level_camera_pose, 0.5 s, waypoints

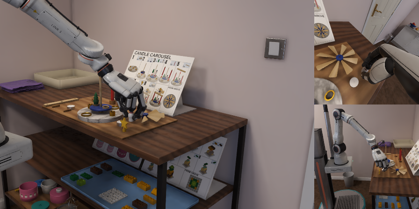R -96 387 1251, 6 98 19, 96 0 -28, 17, tips 21 47 176, 34 85 178, 9 86 178, -14 60 80, -31 59 72. Base. Camera 456, 1 27 96, 100 -3 0
R476597563506598519596500472017t500500500i500500500m500500500r500500500l500500500 B500500500

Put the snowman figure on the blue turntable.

R465591575498598520600501507002t501509497i499495498m500496499r500501500l501499500
